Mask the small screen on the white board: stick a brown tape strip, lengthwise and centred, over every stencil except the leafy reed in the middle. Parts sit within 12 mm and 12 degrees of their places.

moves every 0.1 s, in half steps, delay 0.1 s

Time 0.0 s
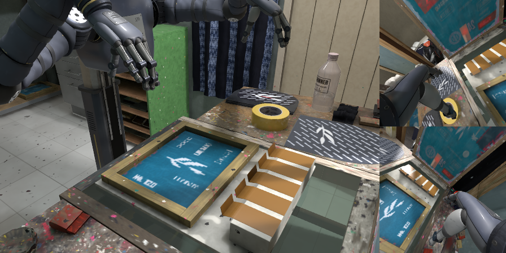C529 R468547400500600500585500448096t515488623i521606624m504606625r487607622l472604602e389553409 L552544470500600500414500552096t515512623i521394624m504394625r487393622l472396602e541532555

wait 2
B501500498
B501500495
L500500500 B502500492
B503500490
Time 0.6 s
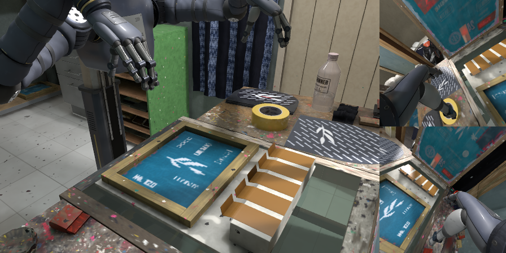C529 R467547400500600500585500447096t515488623i521606624m504606625r487607622l472604602e388553409 L552544469500600500415500552096t515512623i521394624m504394625r487393622l472396602e542532554

B503500488
B503500487
B504500485
B505500484
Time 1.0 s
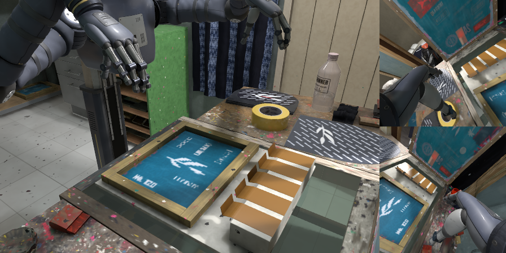C529 R463547398500600500583500444096t515488623i521606624m504606625r487607622l472604602e385553410 L550544464500600500417500555096t515512623i521394624m504394625r487393622l472396602e543532549

B505500484
B504500484
B504500484
B504500484
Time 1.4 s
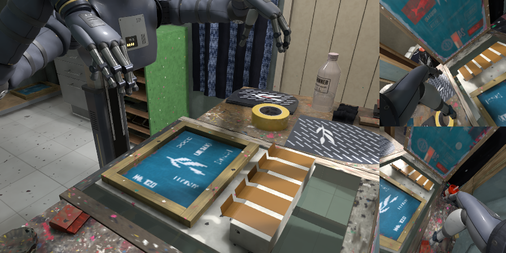C529 R458547394500600500580500440096t515488623i521606624m504606625r487607622l472604602e380553411 L548544456500600500419500559096t515512623i521394624m504394625r487393622l472396602e545532542

B504500484
B504500485
B504500487
B503500489
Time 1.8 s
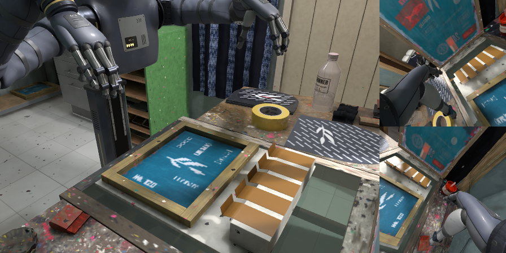C529 R452547392500600500577500436096t515488623i521606624m504606625r487607622l472604602e375553412 L545544449500600500422500563096t515512623i521394624m504394625r487393622l472396602e546532535

B503500490
B502500492
B501500495
B501500498
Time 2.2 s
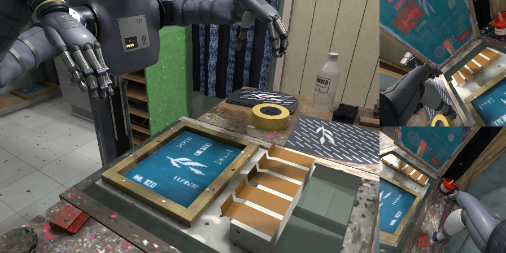C529 R448547390500600500575500434096t515488623i521606624m504606625r487607622l472604602e372553413 L543544445500600500424500565096t515512623i521394624m504394625r487393622l472396602e547532530

hold
B500500499
hold
B501500498
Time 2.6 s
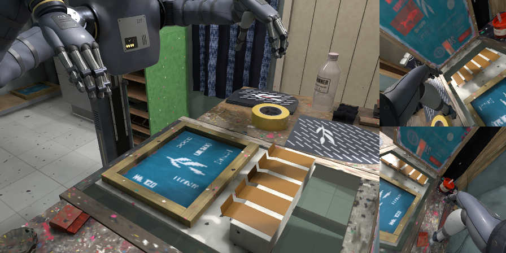C529 R448547390500600500575500434096t515488623i521606624m504606625r487607622l472604602e371553413 L543544444500600500425500566096t515512623i521394624m504394625r487393622l472396602e547532529

B501500497
B501500496
B501500495
B502500494
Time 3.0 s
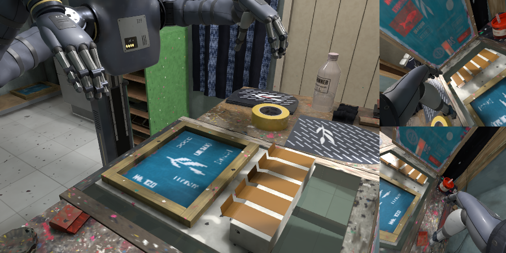C529 R447547390500600500574500433096t515488623i521606624m504606625r487607622l472604602e370553413 L542544443500600500425500566096t515512623i521394624m504394625r487393622l472396602e547532528

B502500494
B502500494
B502500493
B502500492
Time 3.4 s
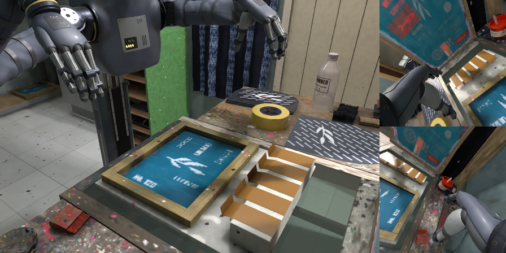C529 R444547389500600500573500432096t515488623i521606624m504606625r487607622l472604602e369553414 L541544440500600500426500568096t515512623i521394624m504394625r487393622l472396602e547532526

B502500492
B502500492
B502500492
B500500500
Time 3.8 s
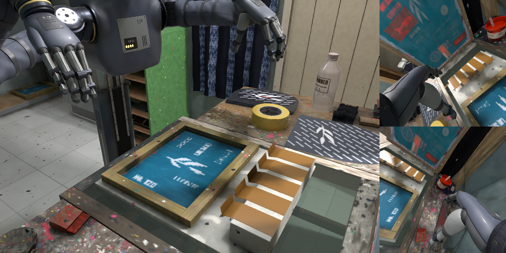C529 R441547388500600500571500430096t515488623i521606624m504606625r487607622l472604602e366553414 L539544437500600500428500570096t515512623i521394624m504394625r487393622l472396602e548532522

hold
hold
hold
hold
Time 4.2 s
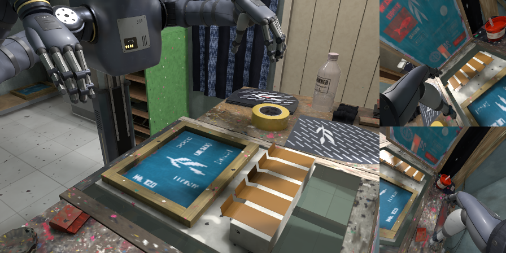C529 R441547388500600500571500430096t515488623i521606624m504606625r487607622l472604602e366553414 L539544437500600500428500570096t515512623i521394624m504394625r487393622l472396602e547532522

hold
hold
hold
hold
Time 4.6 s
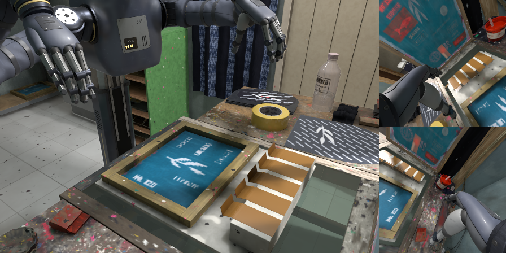C529 R441547388500600500571500430096t515488623i521606624m504606625r487607622l472604602e366553414 L539544437500600500428500570096t515512623i521394624m504394625r487393622l472396602e548532522

hold
hold
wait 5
B500500502
B499500505
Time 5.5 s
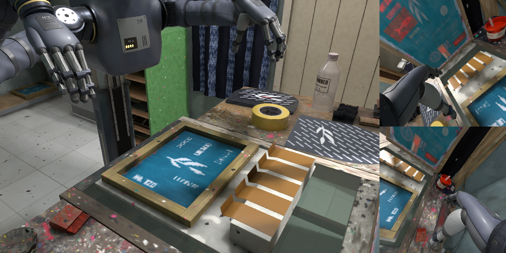C529 R441547388500600500571500430096t515488623i521606624m504606625r487607622l472604602e366553414 L539544437500600500428500570096t515512623i521394624m504394625r487393622l472396602e548532522

B498500508
B497500509
B500500500
hold
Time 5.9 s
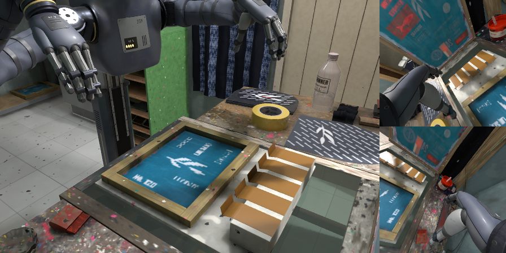C529 R444547389500600500573500431096t515488623i521606624m504606625r487607622l472604602e368553414 L540544440500600500427500568096t515512623i521394624m504394625r487393622l472396602e547532525

R497502496 L498502495i501500500r500511501l500502501
R497502496 Li502500500m501500500r500542494l502524507
R499498502 L499498502m502500500r502564467l506554496
R503496504 L502498505i502500500r503553448l507562468
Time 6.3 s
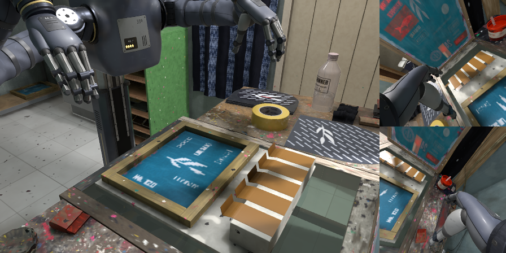C529 R443547388500600500572500431096t515488623i521606624m504606625r487607622l472604602e367553414 L540544438500600500427500569096t515512623i522395624m504394625r487420621l473409608e547532523

Lr502525452l504540454
Ll502513464
R500502500 L500500500
Lt500499500i500501500m500501500r500500497l501499493
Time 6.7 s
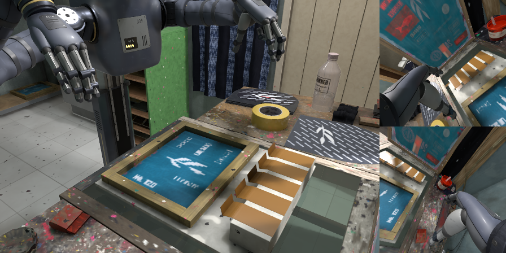C529 R443547388500600500572500431096t515488623i521606624m504606625r487607622l472604602e368553414 L540544439500600500427500569096t515512623i524395624m506394625r490460568l478461565e547532524

L503506499498500499500t500491501i500512501m500509500
L511520496497498496500t500489501i500515501m500512500
L520542492496494494500t500485501i500514500m500512500
L531566486491492491500t500487500i500511500m500512500
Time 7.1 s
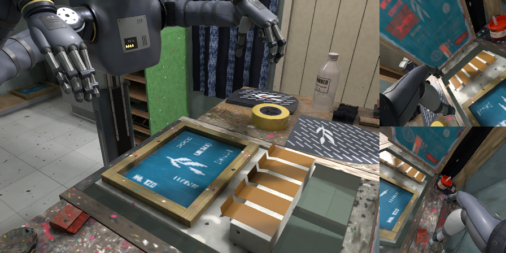C529 R443547389500600500572500431096t515488623i521606624m504606625r487607622l472604602e368553414 L541547438502600499426502568083t515503624i524407625m506403625r490460566l479460559e548533524

L536582484490492489500t500487500i500512500m500512500
L534590485490490489500t500486500i500513500m500512500
L527594486490490489500t500487500i500511500m500512500e504548515
L520600492490492489500t500495500i500505500m500510500
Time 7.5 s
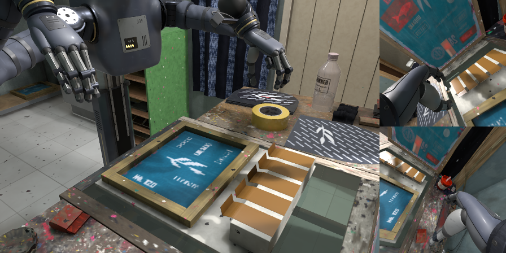C529 R443547388500600500572500431096t515488623i521606624m504606625r487607622l472604602e368553414 L549566434510599492422513562052t515487624i524422625m506418625r490460566l479461559e549544527

L514600494490494489500t500498500i500503500m501505500
L514600494492494489500t500502500i500501500m501500500
L514590494494494490500t500493499i500505499m500503499r500500499
L514580494496496494500t500497500i500501500m500502500r500500501e491536505
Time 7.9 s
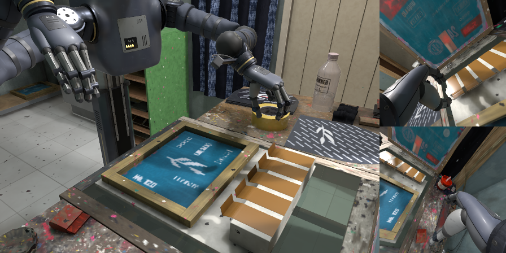C529 R443547388500600500572500431096t515488623i521606624m504606625r487607622l472604602e368553414 L553588432519597487421523557043t515483624i524426625m507424625r490460566l479461559e549556530

L513560495t500493499i500503499m500505499r500500499e494524504
L509538495t500501500i500498500m500500501r500500501e496514503
L505518498m500499500
Li500497501
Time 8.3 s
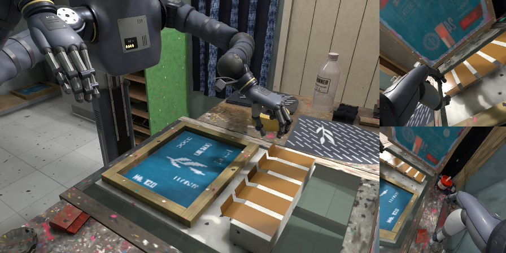C529 R443547388500600500572500431096t515488623i521606624m504606625r487607622l472604602e368553414 L556599431521597486421525556035t515478624i524428625m506427625r490460566l479461559e547562531

L500500500
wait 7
L502508501t500496501i500506500m500505501
L502518501
L502526501t500495500i500506500m500505500
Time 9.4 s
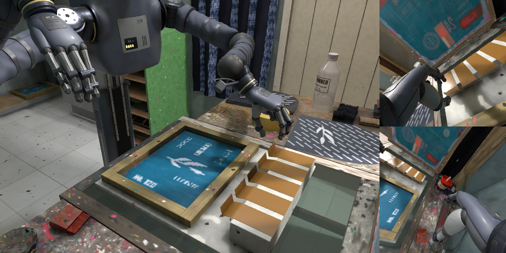C529 R443547388500600500572500431096t515488623i521606624m504606625r487607622l472604602e368553414 L556600431521597486421525555038t515480624i524427626m506427625r490460566l479460559e547562531

L501528498t500495500i500506500m500506500
L504528497t500495500i500506500m500506500
L507530495t500496500i500506500m500506500
L509524495t500495500i500506500m500506500
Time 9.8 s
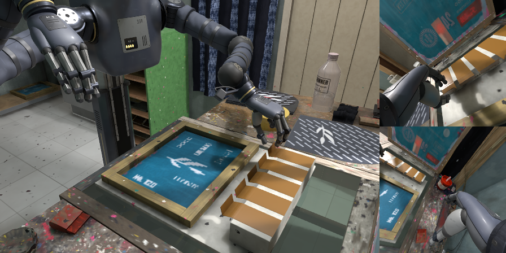C529 R443547388500600500572500431096t515488623i521606624m504606625r487607622l472604602e368553414 L556606431521597486421525555024t515474625i524435626m506434626r490460566l479460559e546565531

L506516496t500495500i500506500m500506500
Lt500495500i500506500m500506500
Lt500495500i500506500m500506500
Lt500495500i500506500m500506500
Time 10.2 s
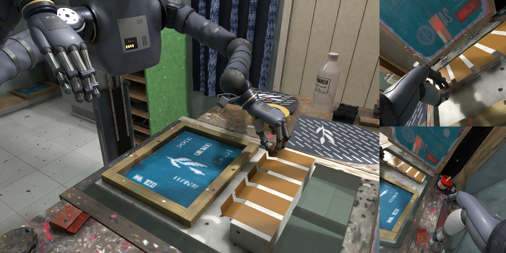C529 R443547388500600500572500431096t515488623i521606624m504606625r487607622l472604602e368553414 L558610430521597486421525555011t515468625i524442626m506441626r490460566l479460559e545567530

Lt500495500i500506500m500506500
Lt500498499i500502499m500502499
Lt500495498i499503498m500502498r500500499
Lt501490496i498504497m499503497r500500497l500500497
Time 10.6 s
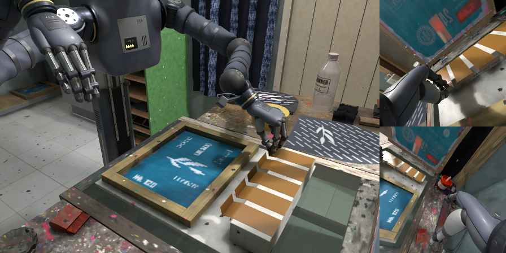C529 R443547388500600500572500431096t515488623i521606624m504606625r487607622l472604602e368553414 L557610430521597486421525555001t515464625i524448626m506448626r490460566l479460559e545567530

Lt501486495i499504497m499505497
L503496499503500504500r500500497l501500497
L505488498506500510500i499506497m500504498r500500497l501499498
L509480495512500517500m500505498l501499498
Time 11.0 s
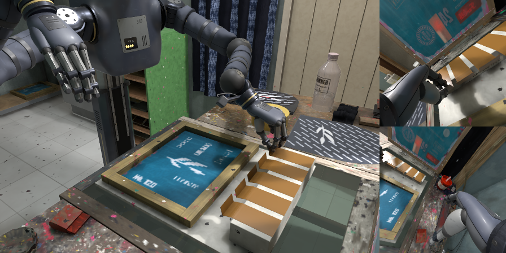C529 R443547389500600500572500431096t515488623i521606624m504606625r487607622l472604602e368553414 L558610430520597486421524556000t515461623i524450625m506449624r490460563l479460557e545566530

L512474493516500523500t501489497r500500497l500500498
L520468487516500523500r500500497l500500498
L524462483512500517500e493458468
L527458482506500510500r500499497l500499498
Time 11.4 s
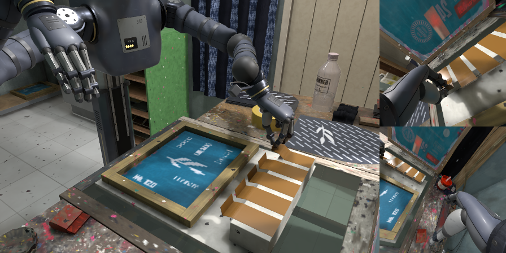C529 R443547388500600500572500431096t515488623i521606624m504606625r487607622l472604602e368553414 L560604428505600497418506557000t516461624i524449625m506449624r490460560l479460554e544561525

L527450482502500505500
L518438486
L511430492r500499499l500499499
L504440495
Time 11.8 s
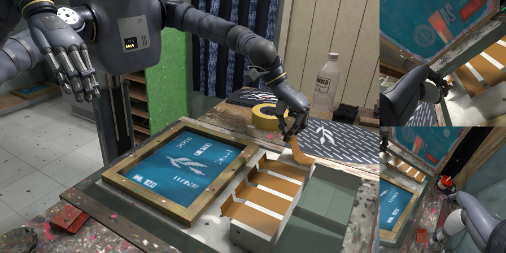C529 R443547388500600500572500431096t515488623i521606624m504606625r487607622l472604602e368553414 L565593425499600500418499557000t516461624i524449625m506449625r490459557l478459552e543553520

L503458499m499507496r500499499
L502478501
hold
Lr499498499
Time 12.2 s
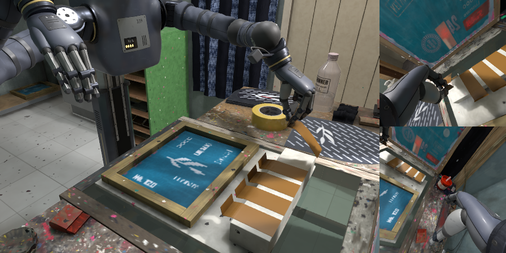C529 R443547388500600500572500431096t515488623i521606624m504606625r487607622l472604602e368553414 L566584424500600500418500557000t516461624i524449625m505449624r490458556l478458551e543548519

hold
hold
L491502505501504498500
L481502511500510500500
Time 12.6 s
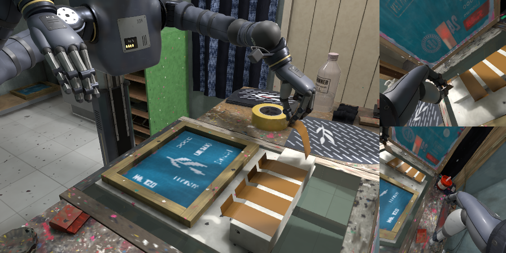C529 R443547388500600500572500431096t515488623i521606624m504606625r487607622l472604602e368553414 L566584424500600500418500557000t516461624i524449625m505450624r490457556l478458551e543548519

L468504520500520500500
L453506528500528500500e526512539
L443508535500532500500e527514546
L438508537500536500500e523518544
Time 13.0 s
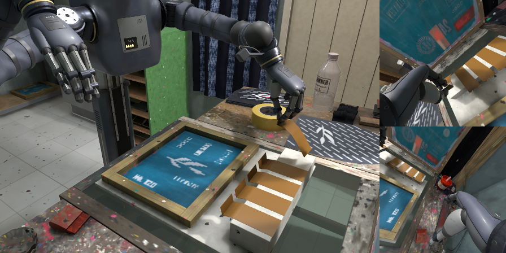C529 R443547388500600500572500431096t515488623i521606624m504606625r487607622l472604602e368553414 L559585428500600500427500568000t516461624i524449625m505450624r490457556l478458551e547550525

L436510536501538503500e519518543
L436510536501536503500e517516539
L438508537500536500500e514514536
L438508537500536500500e512512535
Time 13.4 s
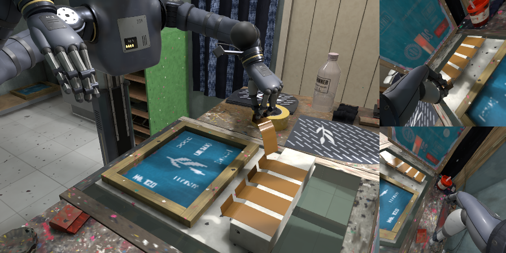C529 R443547388500600500572500431096t515488623i521606624m504606625r487607622l472604602e368553414 L545587436500600500448500586000t516461624i524449625m505450624r490457556l478458551e551554535

L436508536501536503500
L436510536501538503500
L438510537500538500500
L438508537500536500500
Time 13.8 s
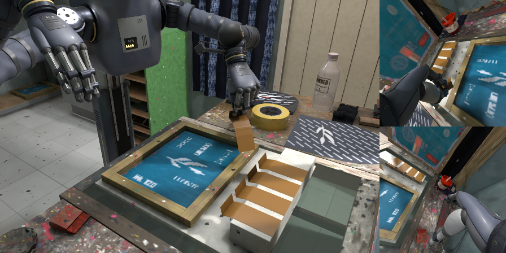C529 R443547388500600500572500431096t515488623i521606624m504606625r487607622l472604602e368553414 L531589444500600500475500597000t516461624i524449625m505450624r490457556l478458551e554557542

L438508537502536501500
L436508536502536501500
L436508536499536502500
L438510537499536502500
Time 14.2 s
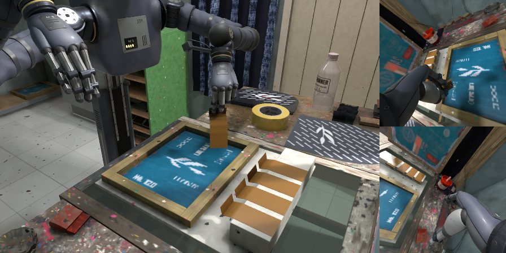C529 R443547388500600500572500431096t515488623i521606624m504606625r487607622l472604602e368553414 L516590452501600500503500600000t516461624i524449625m505450624r490457556l478458551e554559546

L438510537502536501500t500490496m500507496e503502508
L438510537502536501500
L443514535500536500500
L451522532500536500500
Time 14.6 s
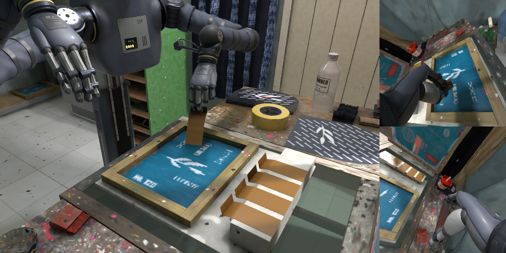C529 R443547388500600500572500431096t515488623i521606624m504606625r487607622l472604602e368553414 L502593460500600500530500595000t515461624i524450625m505450624r490457556l478458551e555561548

L471536528502532501500
L490548526501528503500
L504550524499518502500
L512546521500510500500
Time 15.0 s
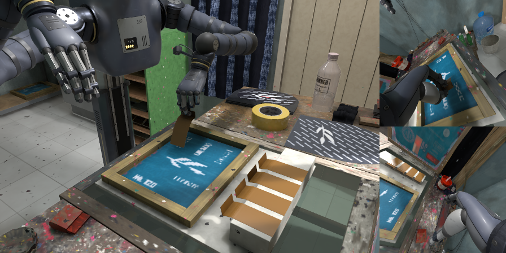C529 R443547388500600500572500431096t515488623i521606624m504606625r487607622l472604602e368553414 L495600467500600500553500585000t515461624i524450625m505450624r490457556l478458551e554565551

L510534516
L506520510
L504508506
hold
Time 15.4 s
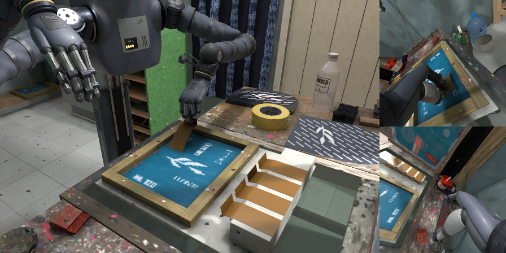C529 R443547389500600500572500431096t515488623i521606624m504606625r487607622l472604602e368553414 L497608471500600500557500582000t515461624i524450625m505450624r490457556l478458551e554568557

L500500500
hold
hold
L503504504500502500500
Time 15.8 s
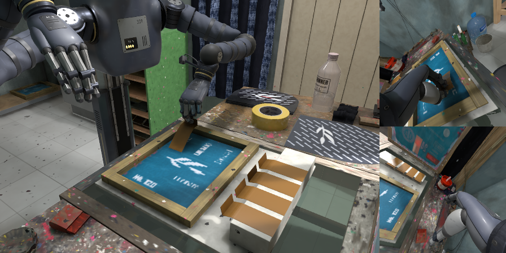C529 R443547388500600500572500431096t515488623i521606624m504606625r487607622l472604602e368553414 L497608471500600500557500582000t515461624i524450625m505450624r490457556l478458551e554568557

L505510504
L506520510500502500500
L509528513
L509532513
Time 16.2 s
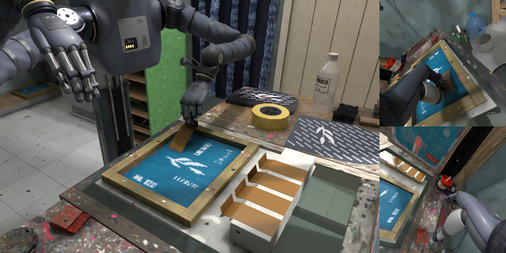C529 R443547388500600500572500431096t515488623i521606624m504606625r487607622l472604602e368553414 L498611472500600500558500582000t515461624i524450625m505450624r490457556l478458551e554569559

L508530511
L505522507
L503512504
L500506500
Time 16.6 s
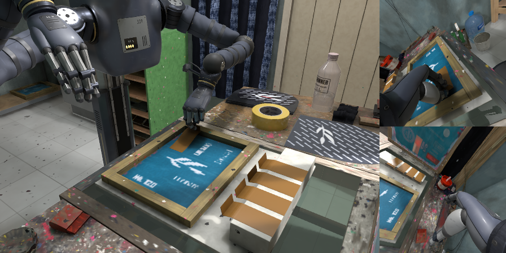C529 R443547388500600500572500431096t515488623i521606624m504606625r487607622l472604602e368553414 L500617474500600500558500582000t515461624i524450625m505450624r490457556l478458551e553571563

hold
hold
hold
L499496502t500495498i499503499m500503498
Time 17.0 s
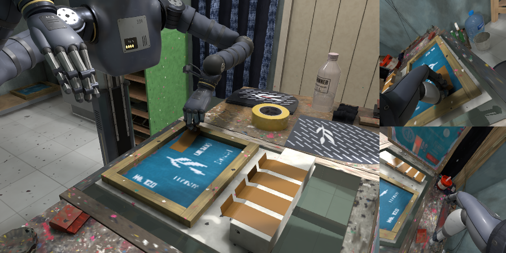C529 R443547388500600500572500431096t515488623i521606624m504606625r487607622l472604602e368553414 L500618474500600500558500582000t515461624i524450625m505450624r490457556l478458551e553571563

L499492502t499500500i500501500m500501500
L500488500t500501500i500498500m500498500
L500484500t500502500i500497500m500497500
L498478499t500503500i500495500m500496500
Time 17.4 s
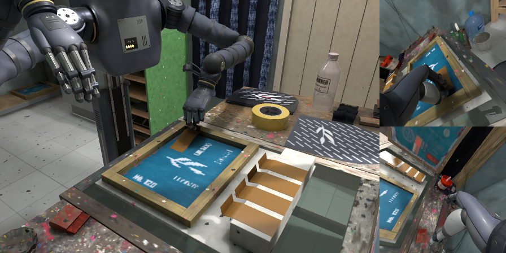C529 R443547388500600500572500431096t515488623i521606624m504606625r487607622l472604602e368553414 L500616474500600500558500582000t515463624i524449625m505449624r490457556l478458551e553571563

L496476494t500508500i501489500m500490500r500501502l500501501
L487484480t500511500i501485500m500484500r501504503l501502505
L478494467t500508501i500487500r500501505l500501503e494498457
L472504457i499493500m501492501r500501503l501502505
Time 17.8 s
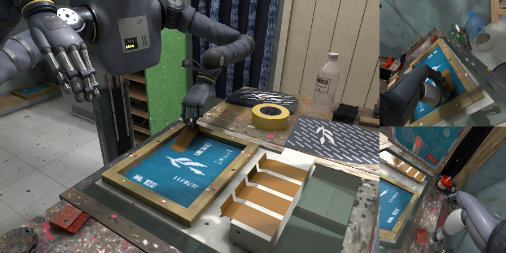C529 R443547389500600500572500431096t515488623i521606624m504606625r487607622l472604602e368553414 L499612472500600500558500582016t515470624i525438625m506439624r490458557l478459553e554570559

L470516457t500502500m501499501r500499505l501501504
L475538468t500501500r500501505
L486552482r500501505
L496546494r500500502l500500501
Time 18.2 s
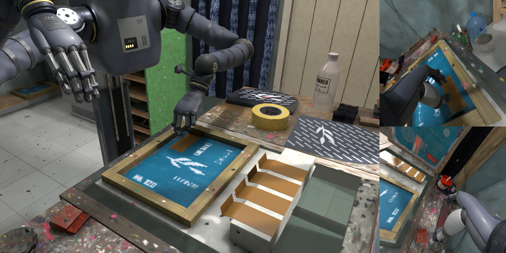C529 R443547388500600500572500431096t515488623i521606624m504606625r487607622l472604602e368553414 L493616464500600500558500582028t515474624i524431625m506432625r490459563l479461558e550572549

L500530500r500500501l500500501
L499514502
hold
hold
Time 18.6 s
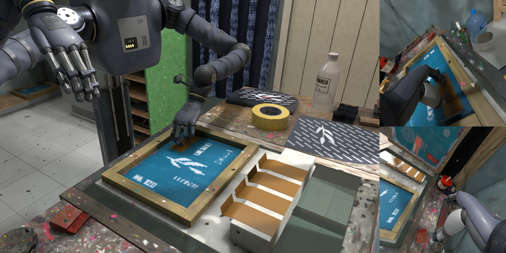C529 R443547389500600500572500431096t515488623i521606624m504606625r487607622l472604602e368553414 L492623463500600500558500582028t515475624i524431625m506432625r490460566l479461559e548576549

L500502500
L500500500
L500488500500498500500t501499500m500499500
L501474498500494500500
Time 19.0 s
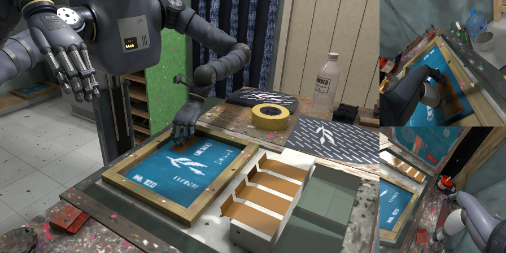C529 R443547389500600500572500431096t515488623i521606624m504606625r487607622l472604602e368553414 L492623463500600500558500582028t515475624i524431625m507432625r490460566l479461559e548576549

L510460494499488502500
L518454486497480501500
L530464475496470500500
L540480468495466502500
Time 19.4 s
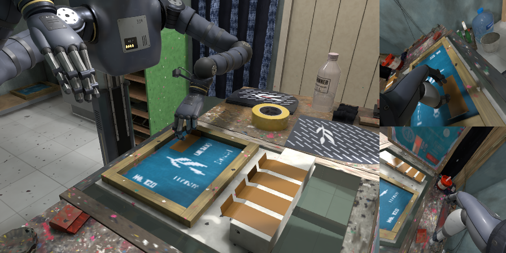C529 R443547388500600500572500431096t515488623i521606624m504606625r487607622l472604602e368553414 L494616461499600499550501587028t515474624i524431625m507431625r490460566l479461559e550573549

L543486465494464504500
L544488464495462502500
L544488464495462502500
L544488464493464501500e495502491
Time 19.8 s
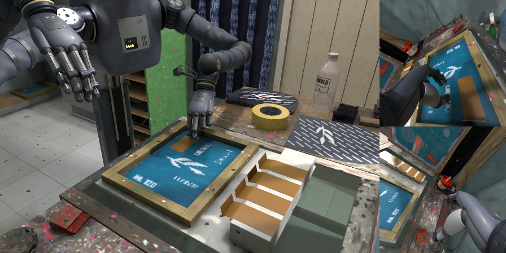C529 R443547388500600500572500431096t515488623i521606624m504606625r487607622l472604602e368553414 L503612453498600495524505597028t515474624i524431625m507431625r490460566l479461559e549574549

L544490464494464499500e495502487
L544490464494462499500e493506483
L544490464492462498500
L542488463492462498500
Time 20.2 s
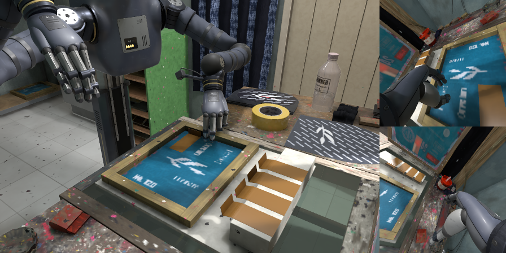C529 R443547388500600500572500431096t515488623i521606624m504606625r487607622l472604602e368553414 L513609445500600490495510599028t515474624i524431625m507431625r490460566l479461559e548575546

L543488465495462497500
L543488465495464497500
L542490463495464497500
L542490463495462497500
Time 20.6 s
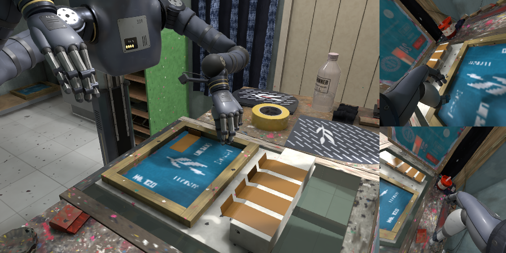C529 R443547388500600500572500431096t515488623i521606624m504606625r487607622l472604602e368553414 L523607437504599486468515593028t515474624i524431625m507431625r490460566l479461559e545577540

L542488463494462495500
L542490463494462495500
L542490463494464495500e479488456
L545492462495464496500e478484454
